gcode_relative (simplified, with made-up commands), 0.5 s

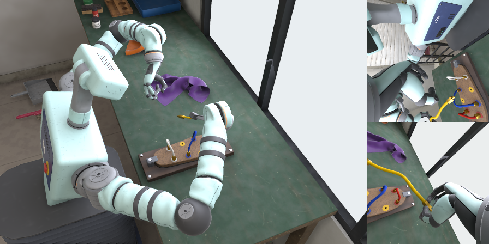R 555 -165 196, -6 4 -100, 85 53 -3, 2, tips 15 28 90, 16 48 91, 6 37 53. L 408 24 255, 34 -46 -82, 80 60 0, 14, tips 14 -21 91, 15 -58 92, 5 -37 62. Base. Camera 149 -820 1084, 25 62 -74, 93 -38 0

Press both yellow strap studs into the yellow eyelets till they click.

T1 G91 G1 X-19.1 Y17.6 Z4.1 A4.7 B1.3 C3.8 S0.0
T1 M100 (thumb) -0.3 -5.6 3.8
T1 M100 (index) -1.2 3.9 3.8
T2 G91 G1 X0.0 Y0.0 Z0.0 A0.0 B0.0 C0.0 S14.8
